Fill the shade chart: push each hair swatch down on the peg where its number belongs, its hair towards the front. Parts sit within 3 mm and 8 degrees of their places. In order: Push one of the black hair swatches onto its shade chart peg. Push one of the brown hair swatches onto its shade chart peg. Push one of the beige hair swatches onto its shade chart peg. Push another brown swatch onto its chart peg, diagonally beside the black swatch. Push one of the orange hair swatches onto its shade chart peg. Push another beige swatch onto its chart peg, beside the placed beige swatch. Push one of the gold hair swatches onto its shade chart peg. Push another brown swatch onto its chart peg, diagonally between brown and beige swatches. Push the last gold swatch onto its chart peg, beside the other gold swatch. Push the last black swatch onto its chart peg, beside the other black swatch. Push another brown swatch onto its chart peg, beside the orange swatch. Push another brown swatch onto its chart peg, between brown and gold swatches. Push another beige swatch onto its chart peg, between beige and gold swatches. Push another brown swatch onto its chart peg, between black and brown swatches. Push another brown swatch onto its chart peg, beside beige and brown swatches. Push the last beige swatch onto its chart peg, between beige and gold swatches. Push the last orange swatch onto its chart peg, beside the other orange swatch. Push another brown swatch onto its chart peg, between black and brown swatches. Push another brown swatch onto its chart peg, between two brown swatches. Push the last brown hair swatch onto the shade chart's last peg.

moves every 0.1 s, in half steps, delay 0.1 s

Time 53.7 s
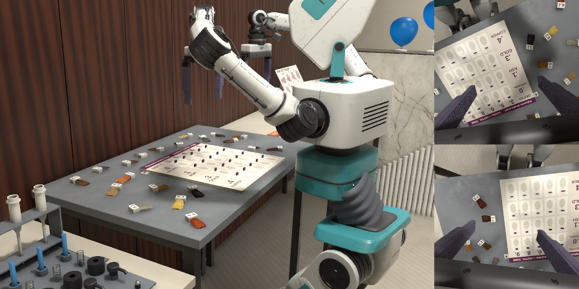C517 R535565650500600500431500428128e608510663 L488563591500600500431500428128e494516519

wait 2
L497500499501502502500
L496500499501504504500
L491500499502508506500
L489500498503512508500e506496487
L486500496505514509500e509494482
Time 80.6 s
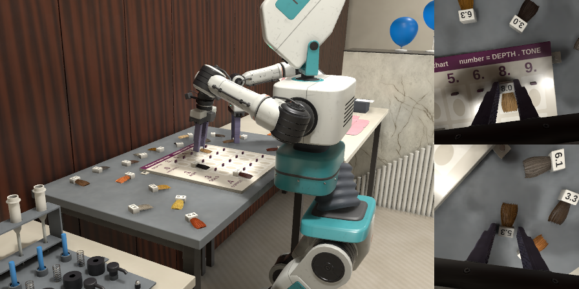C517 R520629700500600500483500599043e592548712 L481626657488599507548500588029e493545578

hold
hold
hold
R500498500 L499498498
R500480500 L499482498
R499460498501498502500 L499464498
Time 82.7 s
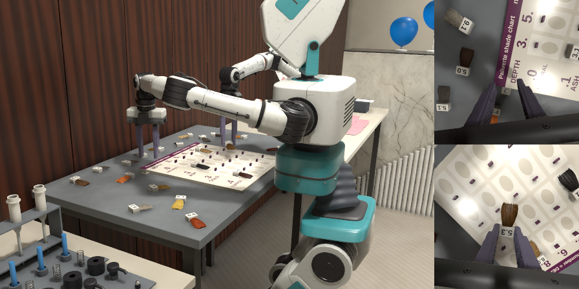C517 R510616639500600501404500471029e558538695 L437617603501600503598500478043e473548535

R483516404498422501500 L452524441496542501500
R486518418498434501500 L468518463497530503500
R490518436500448500500 L479512478499518503500
R493514456501464502500 L490506491
R495512474498478501500
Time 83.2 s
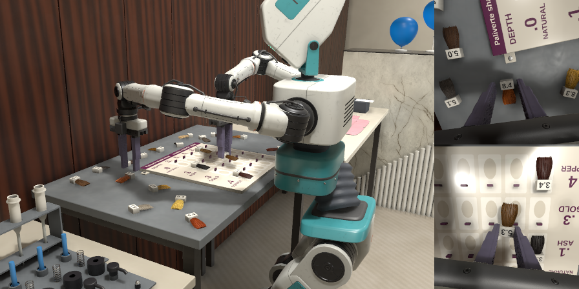C517 R506620615500600501443501418029e542541680 L425622588500600500584500446043e472552530

R499506490498490501500
R499502498
hold
hold
R498506501 L502506499
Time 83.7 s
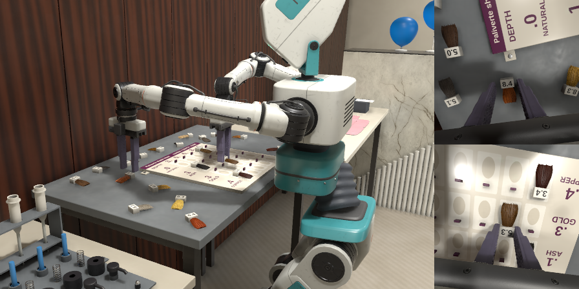C517 R505621612500600500452500412029e540542678 L425623588500600500584500445043e472552530

R496512501500502500500 L502514499
R497516499 L499520498
R500516500 L499522498
R500516500 L500520500
R500518500 L500518500
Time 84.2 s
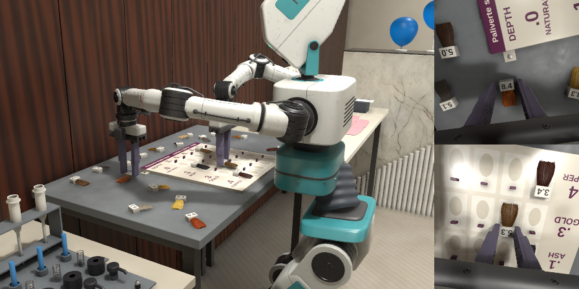C517 R505625612500600500451500413029e539544678 L425627588500600500584500445043e472553529

R500522500 L500512500
R500524500 L500508500
R500520500
R500518500
R500510500 L498502501
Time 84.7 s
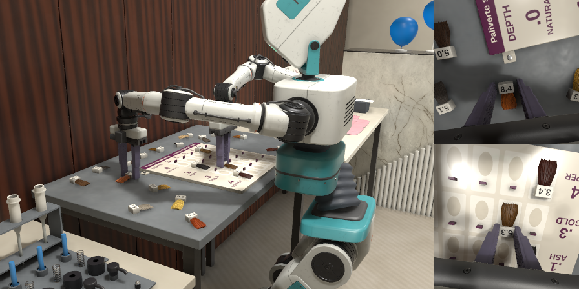C517 R505626612499600500451500413030e538545677 L425629588500600500584500445043e472555529

R500500500
R500498500
hold
hold
hold
